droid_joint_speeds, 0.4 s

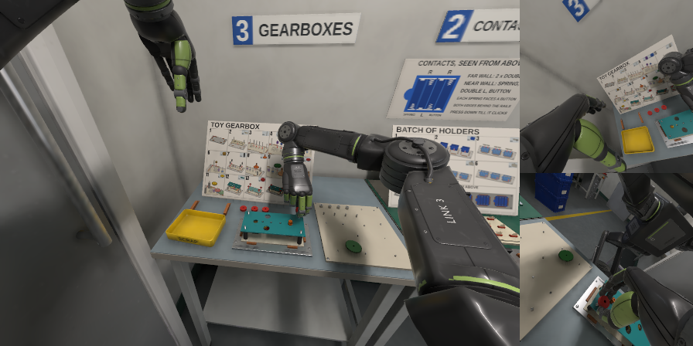R joints 110 45 -114 68 132 -116 -133, 443 -331 77, -3 -1 -100, -93 37 2, 17, tips 14 30 124, 24 61 125, 6 63 126, -10 43 56, -22 42 51. L joints 128 -8 -71 38 86 -95 30, 516 -80 387, -1 0 -100, -94 33 1, 96, tips 15 12 123, 21 -106 124, 4 -106 125, -13 -107 122, -28 -104 102. Torso joints 259. Base. Camera 105 -40 445, 79 -37 -50, -42 -91 0

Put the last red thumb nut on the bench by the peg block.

[0.08, 0.25, -0.01, -0.04, 0.27, 0.39, 0.89, 0.98, 0.000, 0.000, 0.000, 0.000, 0.000, 0.000, 0.000, 0.000, 0.000, 0.000, 0.000, 0.000, 0.000, 0.000, 0.000, 0.00, 0.00, 0.00, 0.01, 0.00, 0.00, 0.00, 0.00, 0.000, 0.000, 0.000, 0.000, 0.000, 0.000, 0.000, 0.000, 0.000, 0.000, 0.000, 0.000, 0.000, 0.000, 0.000, 0.001, 0.000, 0.000, 0.000]
